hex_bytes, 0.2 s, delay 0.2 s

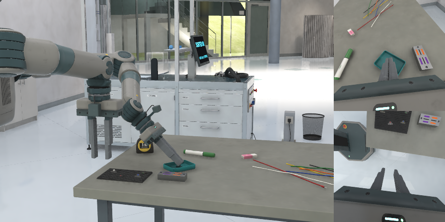R -199 365 1299, 0 100 -1, 96 0 -28, 33. L 40 479 1597, 68 71 -20, -29 0 -96, 1. Camera 507, 0 18 98, 100 1 0

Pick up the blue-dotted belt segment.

85280C818800800800BD88607FE79F800800800DA2
